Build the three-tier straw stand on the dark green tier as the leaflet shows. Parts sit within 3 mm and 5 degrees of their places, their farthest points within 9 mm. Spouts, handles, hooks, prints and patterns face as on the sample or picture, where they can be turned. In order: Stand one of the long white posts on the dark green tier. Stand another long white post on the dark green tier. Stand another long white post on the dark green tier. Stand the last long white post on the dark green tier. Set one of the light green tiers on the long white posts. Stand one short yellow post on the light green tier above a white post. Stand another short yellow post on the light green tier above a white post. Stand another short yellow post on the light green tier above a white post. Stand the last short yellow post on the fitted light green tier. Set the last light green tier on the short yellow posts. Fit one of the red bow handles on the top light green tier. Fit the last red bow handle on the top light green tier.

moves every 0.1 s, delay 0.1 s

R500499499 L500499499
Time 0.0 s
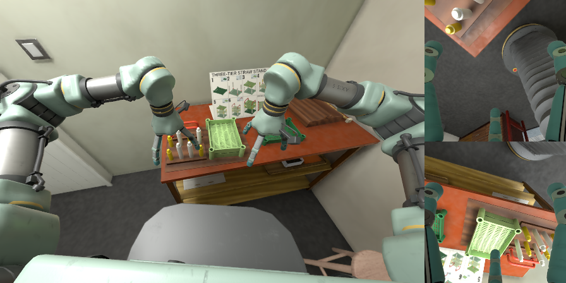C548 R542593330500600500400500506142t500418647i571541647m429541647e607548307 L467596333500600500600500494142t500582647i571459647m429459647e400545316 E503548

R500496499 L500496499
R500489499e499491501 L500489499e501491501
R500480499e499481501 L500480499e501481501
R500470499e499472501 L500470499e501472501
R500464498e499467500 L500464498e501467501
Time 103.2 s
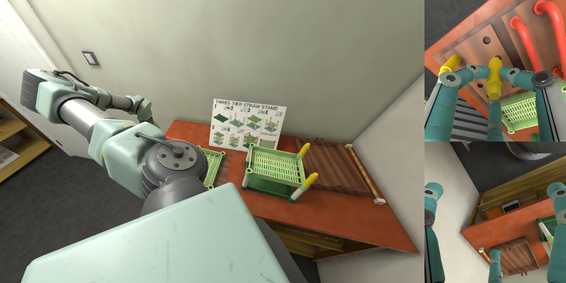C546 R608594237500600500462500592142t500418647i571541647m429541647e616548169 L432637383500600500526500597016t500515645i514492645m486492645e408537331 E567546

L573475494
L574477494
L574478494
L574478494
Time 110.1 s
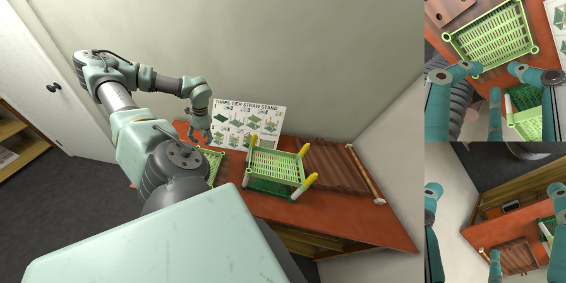C546 R608593237500600500462500592142t500418647i571541647m429541647e616548168 L484617369500600500525500597039t500528646i524486646m476486646e421533346 E567546

L425517490
L425517491e465491452
L425517491
L425517491
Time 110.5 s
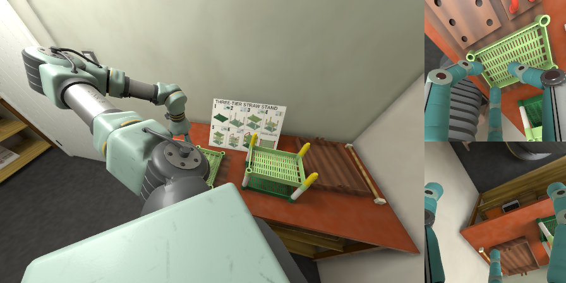C546 R608594237500600500462500592142t500418647i571541647m429541647e616548168 L458624366500600500525500597039t500528646i524486646m476486646e410530331 E567546

L425517491
L425517491
L425518491e482504463
L426519491e486502469
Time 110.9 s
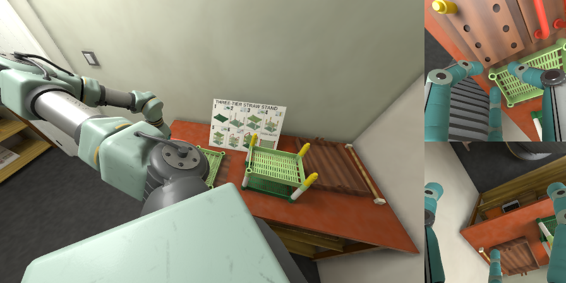C546 R608594237500600500462500592142t500418647i571541647m429541647e616548169 L436630364500600500525500597039t500528646i524486646m476486646e404529319 E567546

L427521491e493499481
L433523491e499494493
L441525493e502495502
L458525495e504499510
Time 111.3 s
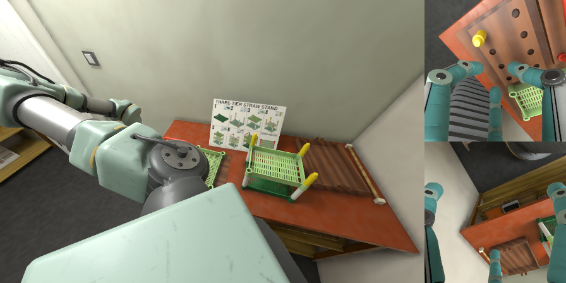C546 R608594237500600500462500592142t500418647i571541647m429541647e616548169 L416637362500600500525500597039t500528646i524486646m476486646e402529314 E567546

L474524497e506502516
L487517498e505503514
Le504502510
hold
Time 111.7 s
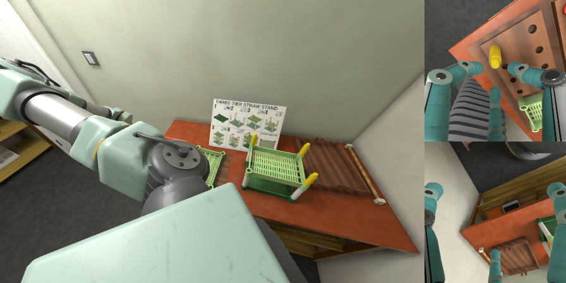C546 R608594237500600500462500592142t500418647i571541647m429541647e616548168 L412643362500600500526500597039t500528646i524486646m476486646e403529317 E567546

L499500498
hold
hold
L499506500
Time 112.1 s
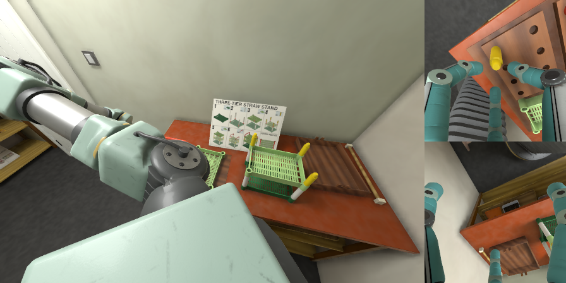C546 R608593237500600500462500592142t500418647i571541647m429541647e616548169 L411643362500600500525500597039t500528646i524486646m476486646e403529318 E567546

L499514500
L500525501
L500533500
L500533500
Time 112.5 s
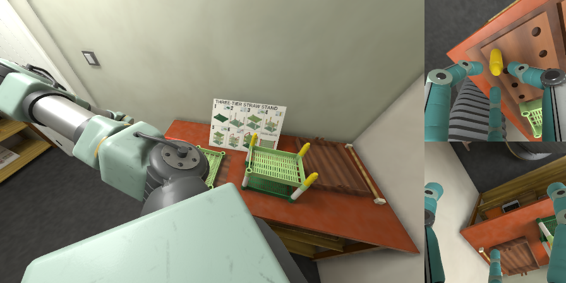C546 R608593237500600500462500592142t500418647i571541647m429541647e616548169 L411649362500600500525500597039t500528646i524486646m476486646e403534320 E567546

L499529499
L500519499
hold
hold
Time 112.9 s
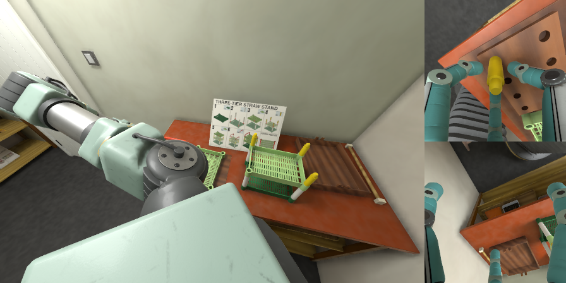C546 R608593237500600500462500592142t500418647i571541647m429541647e616548168 L411657362500600500525500597039t500528646i524486646m476486646e403540323 E567546

hold
hold
Lt500496500i497502500m503502500
Lt500488500i490506500m510506500
Li490506500
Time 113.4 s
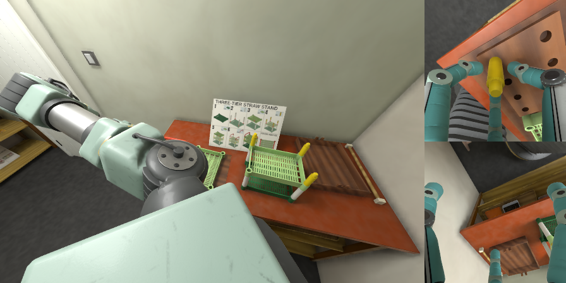C546 R608593237500600500462500592142t500418647i571541647m429541647e616548169 L411657362500600500525500597031t500523647i521488647m479488646e403540323 E567546

Lt500495500i496502500m505503500
Lt500492497i489506495m511506495
Lt500482490i477513485m522513486
Lt500473483i467519474m531518475
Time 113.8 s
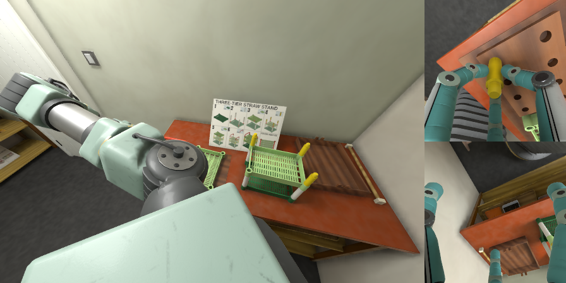C546 R608593237500600500462500592142t500418647i571541647m429541647e616548169 L411657362500600500525500597017t500516646i515492646m485492646e403540323 E567546

Lt500478487i473516480m526515481
L499497499t500479488i474515481
L499490499t500480488
L500481499
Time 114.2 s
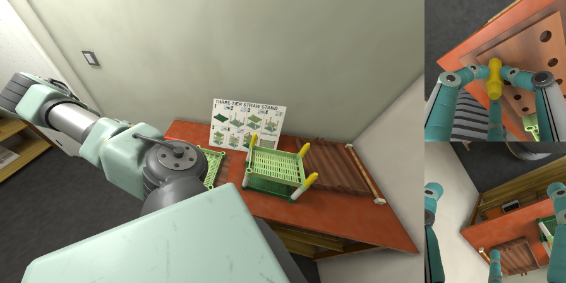C546 R608593237500600500462500592142t500418647i571541647m429541647e616548168 L411656362500600500525500597016t500516645i514492646m486492645e403539323 E567546

L506469500e501478493
L515460503
L532458507
L548461511
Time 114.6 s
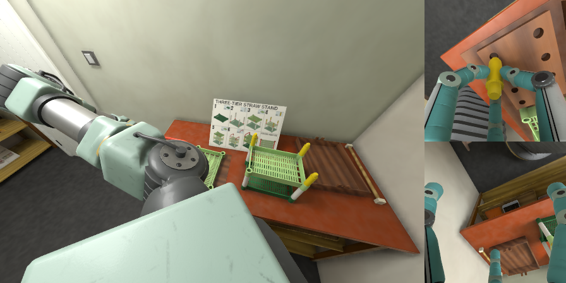C546 R608593237500600500462500592142t500418647i571541647m429541647e616548168 L414648363500600500525500597016t500516645i514492646m486492645e405531321 E567546

L562467513e520475523
L569472513
L572474510
L573476507
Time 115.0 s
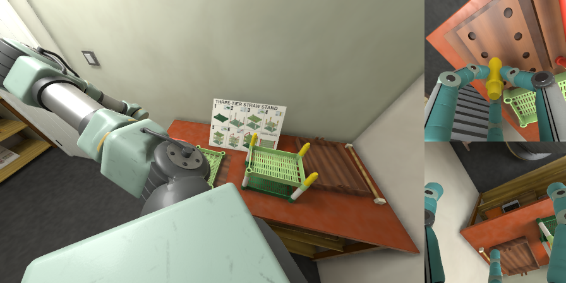C546 R608593237500600500462500592142t500418647i571541647m429541647e616548169 L432638367500600500525500597016t500516645i514492646m486492645e411524329 E567546

L573476504e521494527
L573476501
L573476499
L573476496
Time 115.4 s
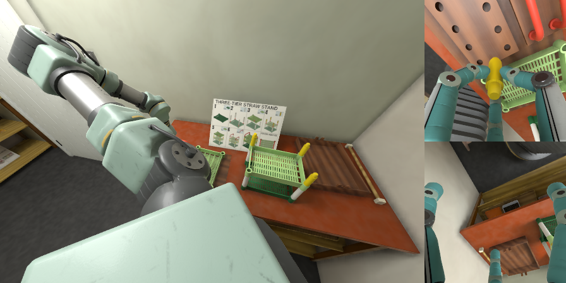C546 R608594237500600500462500592142t500418647i571541647m429541647e616548168 L457630369500600500525500597016t500516645i514492646m486492645e417522337 E567546

L573476492
L573476489
L573476486
L572475483
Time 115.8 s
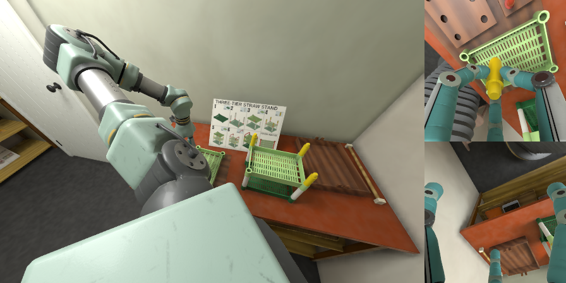C546 R608594237500600500462500592142t500418647i571541647m429541647e616548168 L479623366499600500525500597016t500516645i514492646m486492645e425524346 E567546

L571475479e531525535
L570475476
L569476473
L568476470i474516481m526514482
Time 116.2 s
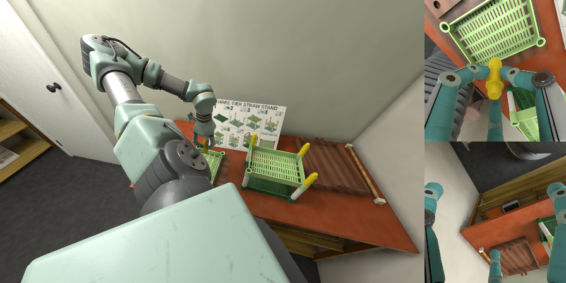C546 R608593237500600500462500592142t500418647i571541647m429541647e616548168 L501616360499600500525500597016t500516645i514492646m486492645e436532357 E567546

L567477467
L565477464
L564479462
L562481459t500478487i472517479m527516480e589572525
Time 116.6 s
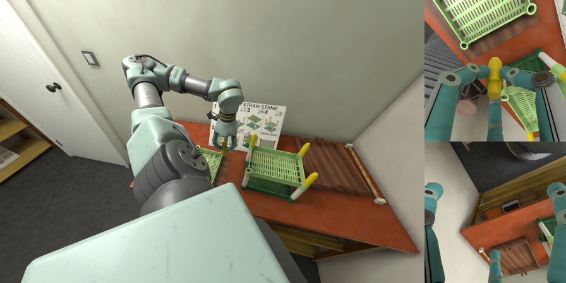C546 R608593237500600500462500592142t500418647i571541647m429541647e616548168 L519610352500600501526500597016t500516645i514492646m486492645e454550368 E567546

L558486459
L552491461t500480489i474516481m525515482
L538501469
L523510479
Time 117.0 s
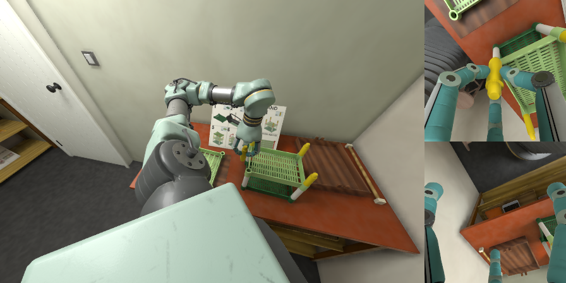C546 R608594237500600500462500592142t500418647i571541647m429541647e615548168 L537607340500600500525500597016t500516645i514492646m486492645e479566372 E567546

L510511489
hold
hold
hold
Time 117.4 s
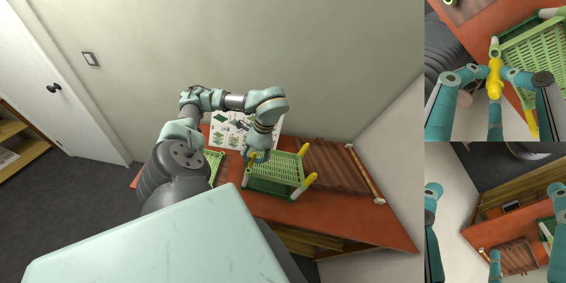C546 R608594237500600500462500592142t500418647i571541647m429541647e616548168 L541610337500600500525500597016t500516645i514492646m486492645e483569372 E567546

hold
hold
L499505498
L499511499
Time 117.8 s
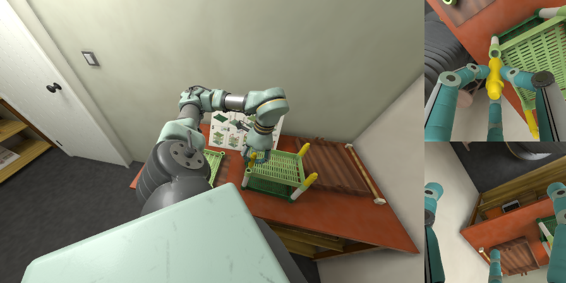C546 R608594237500600500462500592142t500418647i571541647m429541647e615548168 L541610337500600500525500597016t500516645i514492646m486492645e483569372 E567546

L498515499
L498515499
L499514499
L499512499
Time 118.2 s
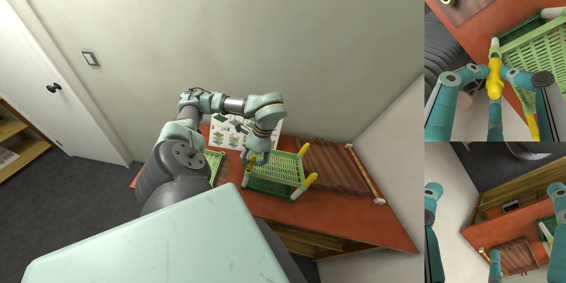C546 R608594237500600500462500592142t500418647i571541647m429541647e616548168 L541615337500600500525500597016t500516645i514492646m486492645e482571372 E567546

L499511499
L499511500
L498513501
L498514501
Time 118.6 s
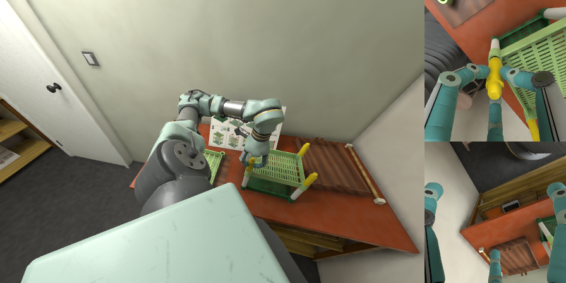C546 R608594237500600500462500592142t500418647i571541647m429541647e616548168 L541619337500600500525500597016t500516645i514492645m486492645e481573371 E567546

L498517501t500477486i471518477m529516479
L498519501t500474483i468519473m531518475
L498518502t500471481i465521469m534519471
L498516501i465520470m534520471
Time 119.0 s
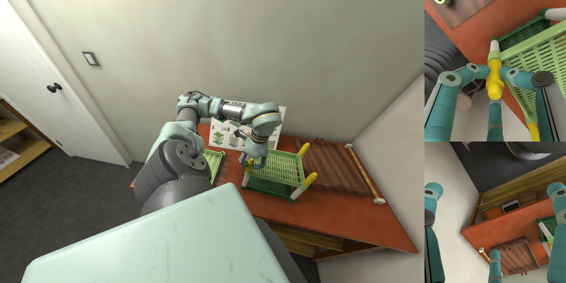C546 R608594237500600500462500592142t500418647i571541647m429541647e616548169 L541622338501600500525499597015t500515645i514492645m486492644e480574372 E567546

hold
hold
hold
hold
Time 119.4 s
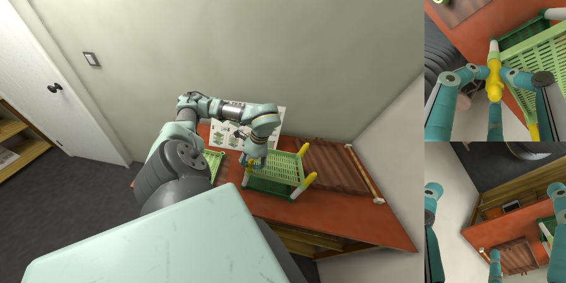C545 R608594237500600500462500592142t500418647i571541647m429541647e616548170 L541622338501600501525499597015t500514644i514492644m486492644e480574372 E567546

L498509500t500485492i480512488m520511488
L499504499t500501500i499501500m501501500
L499501499t500502500i501500500m499500500
L500497499t500502500i501499500m498499500
L499490499t500503500i502499500m498499500
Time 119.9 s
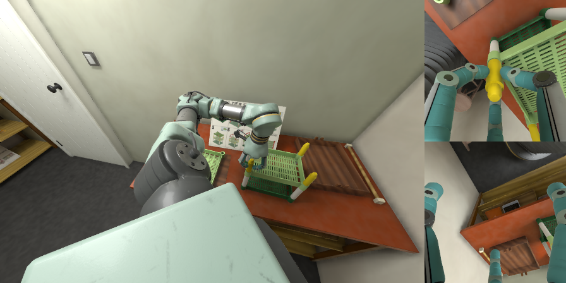C546 R608594237500600500462500592142t500418647i571541647m429541647e616548169 L541622338500600500525500597019t500517644i516491644m484491644e481574372 E567546

L499481498t500509501i507496501m493496501
L499467498t500519502i517491502m483490502
L498455499t500525502i522487502m478488502
L492448504t500527501i524486501m476486501
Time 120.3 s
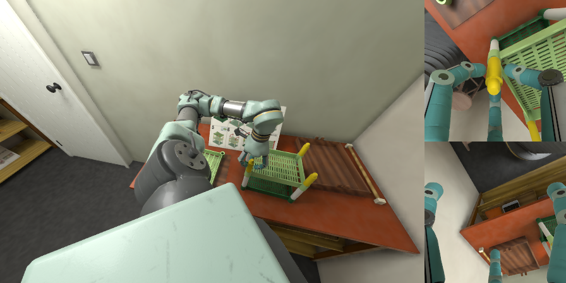C546 R608594237500600500462500592142t500418647i571541647m429541647e615548168 L541614337500600500525500597054t500535647i530482647m470482646e482570372 E567546

L484449511t500527500i524486500m476486500
L470464523500501500500t500526500i524487500m476486500
L457482534t500527500i524486500m476486500
L448499541500502500500t500526496i524487496m476486496
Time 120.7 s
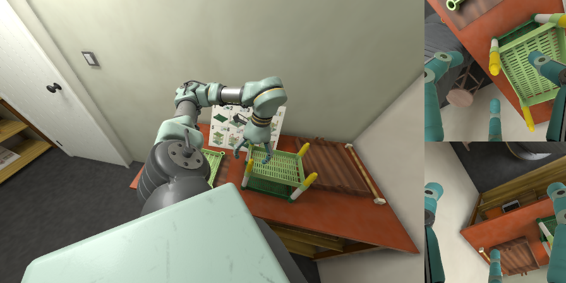C546 R608594237500600500462500592142t500418647i571541647m429541647e615548168 L534602343500600500526500597124t500570647i560465648m439465647e472561373 E567546

L444509544t500526490i523487490m477487490
L444515545500502500500t500524485i523487485m477487485
L445518545t500522484i521488485m479488485
L446521544
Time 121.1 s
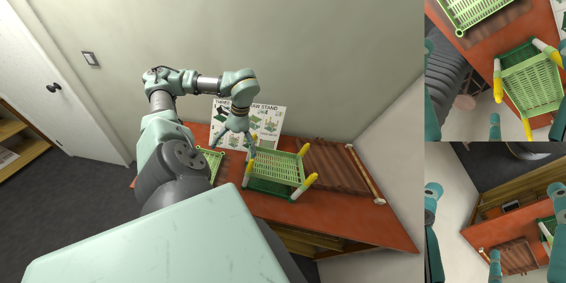C546 R608594237500600500462500592142t500418647i571541647m429541647e616548168 L520606355500600500528500596142t500599636i585451637m415451637e448544366 E567546

L447524544500501499500i507496494e458462472
L448530542501502499500
L451537540
L457546534501502500500
